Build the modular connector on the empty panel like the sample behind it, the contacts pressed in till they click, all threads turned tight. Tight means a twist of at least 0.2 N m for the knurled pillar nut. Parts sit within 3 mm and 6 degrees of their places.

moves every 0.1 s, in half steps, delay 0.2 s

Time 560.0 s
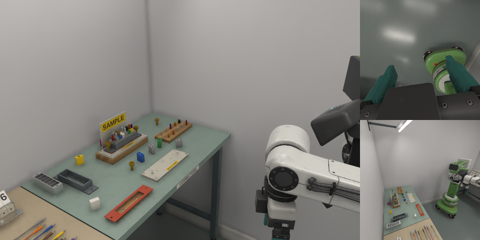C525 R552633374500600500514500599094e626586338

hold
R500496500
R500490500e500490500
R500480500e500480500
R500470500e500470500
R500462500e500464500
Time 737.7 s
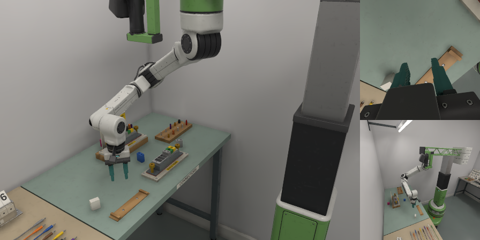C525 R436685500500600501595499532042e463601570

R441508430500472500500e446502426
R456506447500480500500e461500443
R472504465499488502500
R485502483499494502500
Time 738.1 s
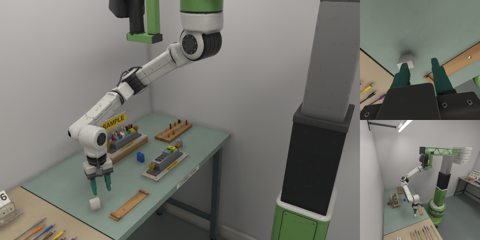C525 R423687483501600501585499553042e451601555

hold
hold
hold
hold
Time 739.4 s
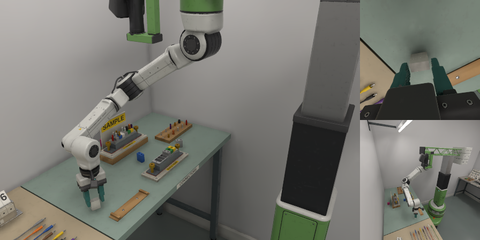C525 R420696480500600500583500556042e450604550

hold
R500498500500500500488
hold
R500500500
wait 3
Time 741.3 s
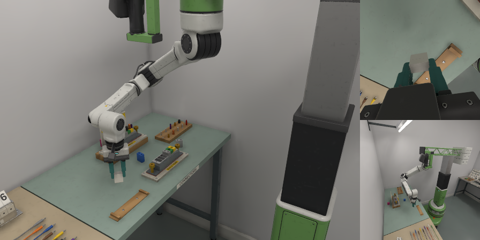C525 R443680507499600500598501518033e474599581

R566482578500538497500e600478557
R566482578501538498500e606474554
R566484578500538500500e610470545
R566484578500538500500e614462540
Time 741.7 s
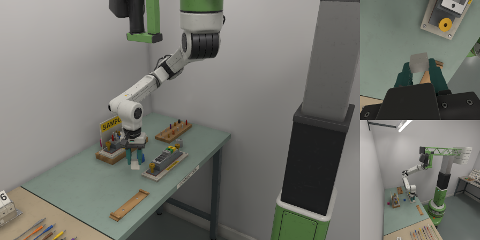C525 R457677525500600500599500489033e496594594

R566484578501536498500e615458533
R566486578501534498500e615454523
R562498573500532500500e611458512
R557516566498528499500e598470502
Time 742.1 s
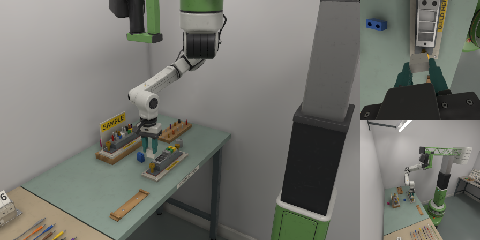C525 R471673542500600500593500462033e521585601

R542528549498522499500
R520530526500514500500
R507522508503508500500
R502510501
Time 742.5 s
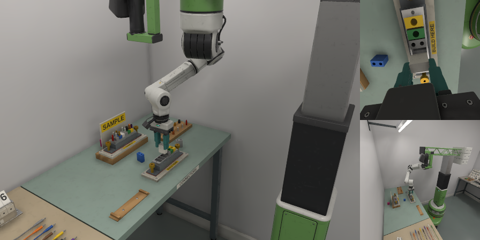C525 R480678552500600499585500447033e537582600

R500502500500500500500
hold
hold
R500500500
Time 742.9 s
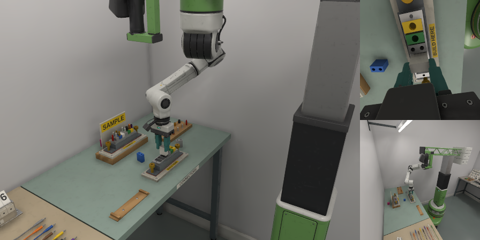C525 R481680552500600500584500446033e537583600

R502504501
R500506500
R500506500
R500508500
R500510500
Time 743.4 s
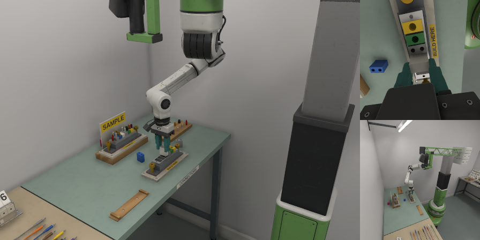C525 R481681552500600500584500446033e537583600

R500510500
R500510500
R500510500
R500508500
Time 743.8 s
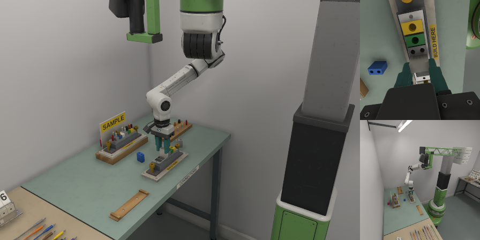C525 R481683553500600500584500446033e537585599

R500508500
R500510500
R500512500
R500510500
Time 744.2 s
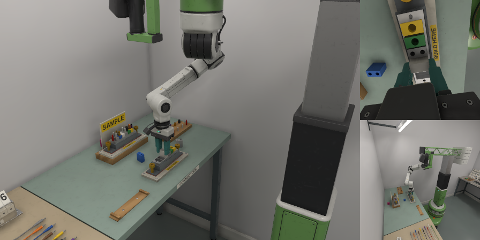C525 R481685553500600500584500446033e536586599

R500510500
R500510500
R500510500
R500510500
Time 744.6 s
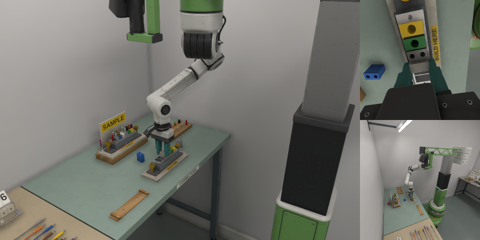C525 R481688553500600500584500446033e536587599

R500506500
R500500500
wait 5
R500500500500500500510
R500500500500500500509
hold
hold
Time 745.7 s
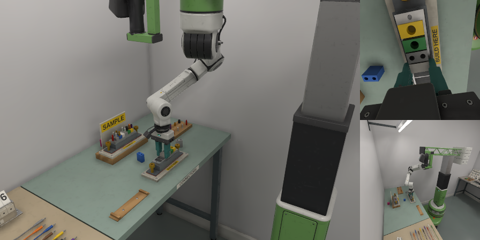C525 R481689553500600500584500446033e536588598

hold
hold
R500496500
R500486500
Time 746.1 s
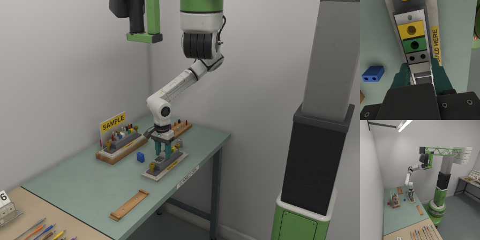C525 R481689553500600500584500446042e536588598

R497472500
R490452503500502500500
R477442510500504500500
R448458520500508500500
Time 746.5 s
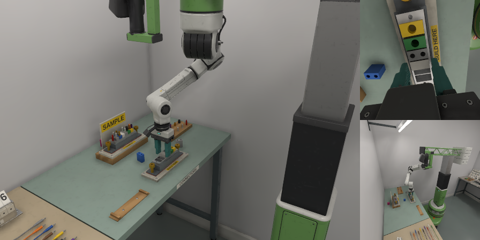C525 R480684553500600500584500446042e535584600

R425484527500512500500e456508503
R415512529500516500500
R419528530500516500500
R426536528500514500500
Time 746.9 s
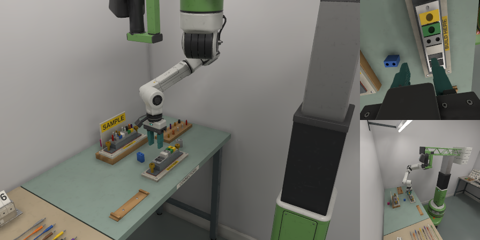C525 R468678557500600500580500440042e527584601

R438538523500512500500
R460532514502508501500
R482524506
R495512503
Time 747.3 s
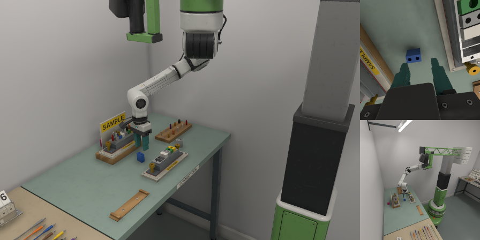C525 R453686563501600500574499432042e517590599

hold
hold
hold
R500506500
R500514500
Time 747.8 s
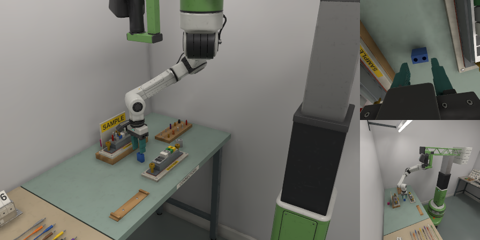C525 R452688563500600500573500432042e516591599

R498526499e502520491
R500532500
R501528498
R500518500
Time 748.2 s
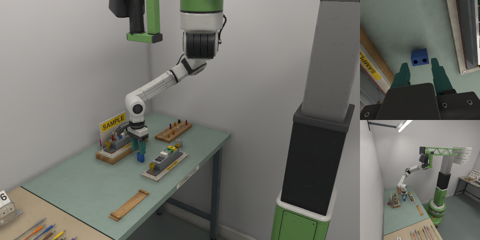C525 R451692563500600500573500432042e516595597

R500508500
hold
R500500500
hold
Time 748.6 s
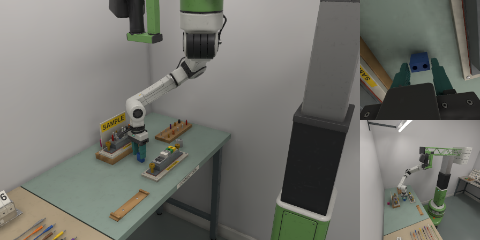C525 R452696563500600500573500432042e516596596

R500500500500500500488
hold
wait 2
R500496500
R501486498
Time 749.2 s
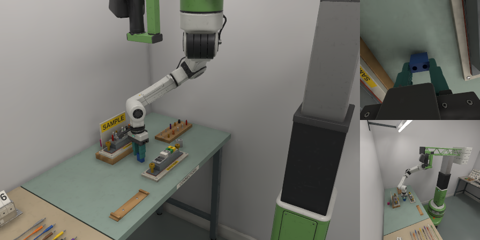C525 R452696563500600500573500432033e516596596

R502474497500500500495
R509450495500498500500
R522432489500496500500
R543430475500492500500e535460517
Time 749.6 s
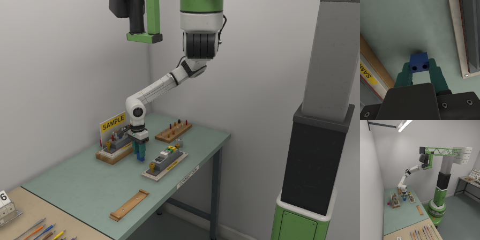C525 R452692563500600500573500432033e517593598

R560438463498488499500e543464514
R572450458498484499500e544468509
R576466456500484500500e542476505
R573492456500488500500e537492499
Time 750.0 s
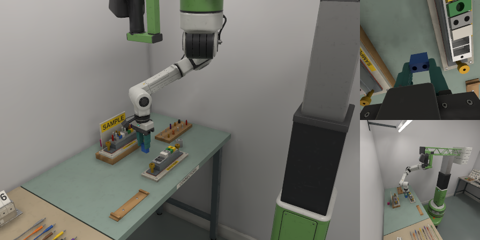C525 R462677557500600500578500438033e525584601

R564512462498490499500e529506492
R539524477500492497500
R517526491
R505516497500498500500
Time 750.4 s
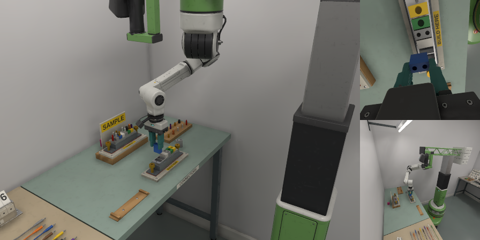C525 R477677549500600500584500445033e532584600

R500504500
hold
hold
R500500500
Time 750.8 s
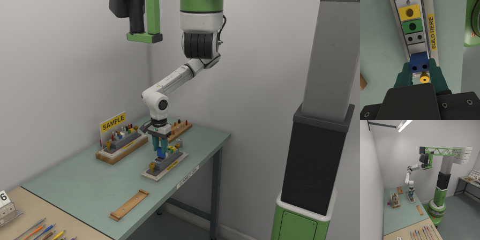C525 R478679548500600500584500446033e532585600

R500502500
R500506500
R500508500
R500508500
R500508500
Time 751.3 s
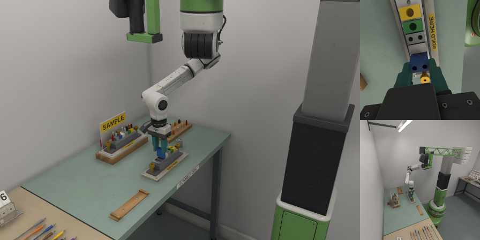C525 R478680548500600500584500446033e532586600

R500508500
R501510498
R500510500
R500510500
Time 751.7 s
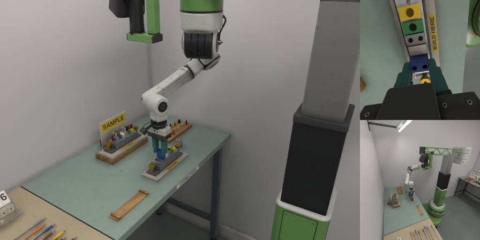C525 R478682548500600500584500446033e531587599

R500510500
R500510500
R500510500
R500510500
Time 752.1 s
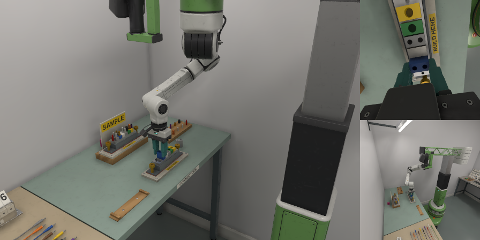C525 R478685548500600500584500446033e531588599

R500510500
R500510500
R500510500
R500510500
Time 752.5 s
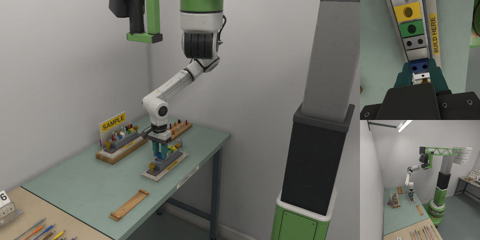C525 R478687548500600500584500446033e531589599

R500508500
R500504500
R500500500
hold
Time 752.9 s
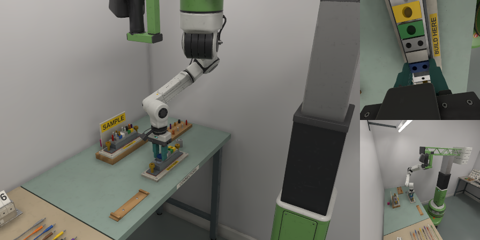C525 R478689548500600500584500446033e530590598

hold
hold
hold
hold
R500500500500500500510
R500500500500500500509
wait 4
R500498500
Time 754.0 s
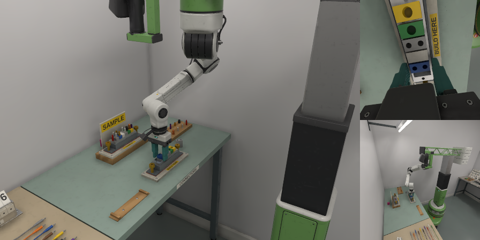C525 R478689548500600500584500446042e530590598

R500488500
R502474501
R509458517500492500500
R518448542500484500500
R528464568500472500500
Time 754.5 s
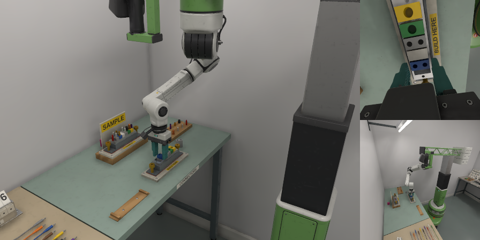C525 R478685548500600500585500447042e531585600

R537490586500462500500e527416517
R542506595500458500500e549440503
R541512596500456500500e569468491
R541514596500454500500e576488482
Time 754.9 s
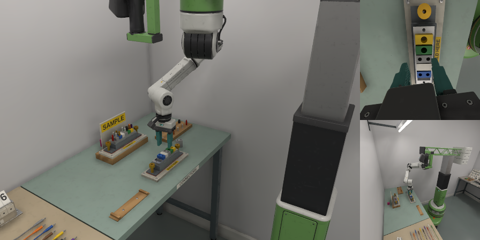C525 R484679564500600500595500468042e538569604

R541514596500454500500e577502474
R540518591500456500500e569514471
R536522583500462500500e562530468
R525524561500472500500e547538471
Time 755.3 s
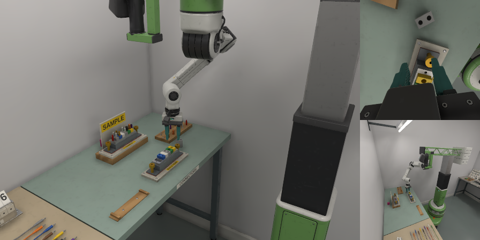C525 R493682585500600500600500500042e554568599

R517524534500482500500e530540475
R507516513e515528484
hold
hold
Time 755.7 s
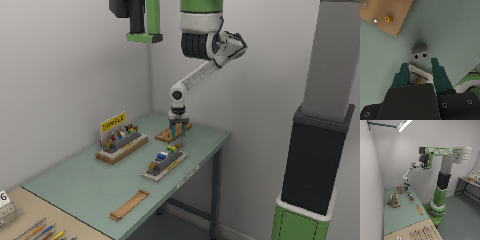C525 R498688596500600499598500519042e562576593

R498498499500498500500
hold
hold
R500506500
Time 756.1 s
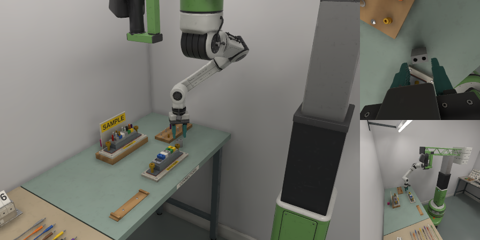C525 R498688597500600500598500519042e562576593

R500516500
R500526500
R500532500
R501528498
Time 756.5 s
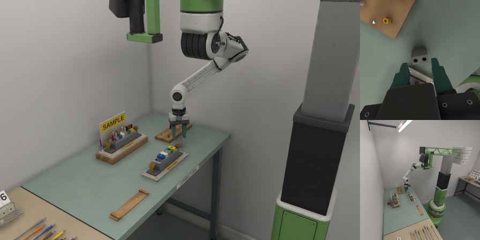C525 R498690596500600499598500520042e561578593

R501520498
R500510500
hold
hold
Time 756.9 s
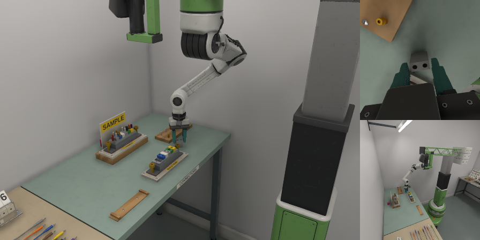C525 R499696596500600499598500519042e559581593

hold
R500498500502500501488
hold
hold
hold
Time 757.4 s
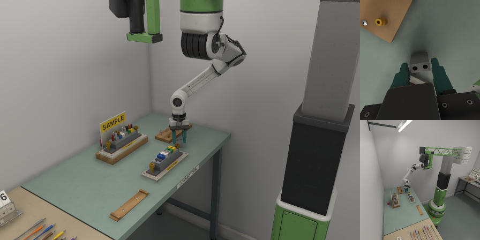C525 R498696596500600500598500519042e559581593

hold
hold
R501492498
R500478497500500500495
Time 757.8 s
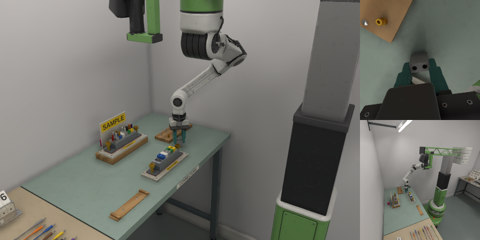C525 R498696596500600500598500519033e560581593

R494456488500504500500e512476502
R487432472498510499500e513468503
R479422450498516499500e512466504
R470424432500522500500e505478504
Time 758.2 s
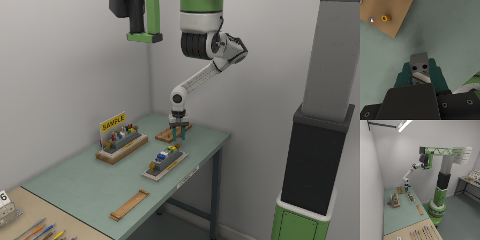C525 R497687593500600500599500516033e562576593

R466430421500524500500e495494503
R465434418500526500500e488502506
R464436417500526500500e481510508
R462436416498528499500e473520509
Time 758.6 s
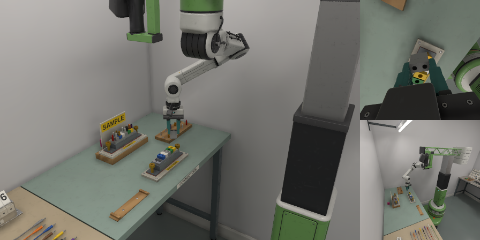C525 R490671577500600500600500498033e561573594

R462436419498528499500e464528510
R464438417500528500500e453534511
R462450416500528500500e440546511
R462472413500528500500e426566503
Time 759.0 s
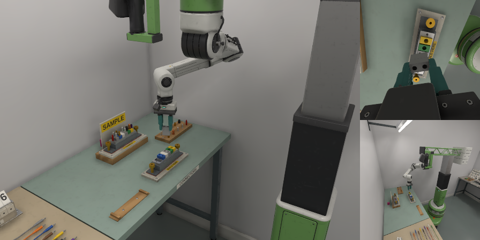C525 R482657559500600500598500478033e554579596

R468514428500528500500e436574490
R478566454499526502500e469572475
R489596478499524502500e498564468
R496602492500522500500e512556466
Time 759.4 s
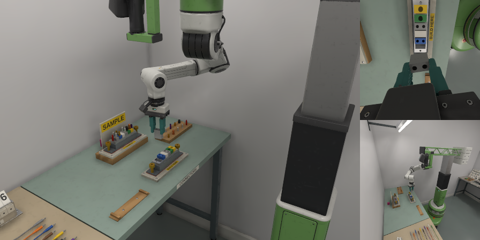C525 R475660545500600500591500459033e541594594

R501584498500518500500
R501558498500510500500
R500532500500506500500
hold
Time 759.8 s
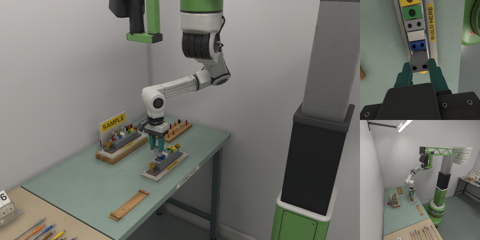C525 R475678543500600500585500447033e543603588

R502500501
hold
hold
R500502500
R502504501
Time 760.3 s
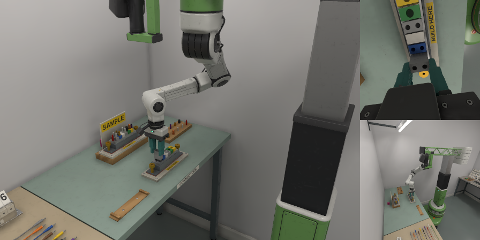C525 R475680544500600500584500446033e543603588

R502506501
R500506500
R500508500
R500508500
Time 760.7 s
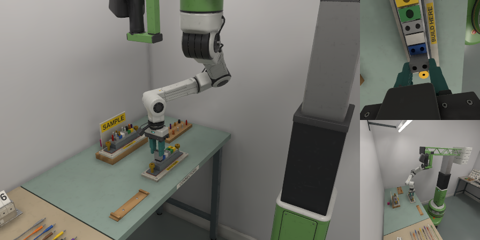C525 R475681544500600500584500446033e543603588

R500510500
R500510500
R500510500e503508493
R500510500
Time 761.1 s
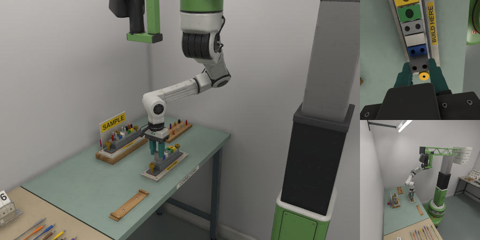C525 R475683544500600500584500446033e543604587

R500510500
R502510501
R502510501
R500510500
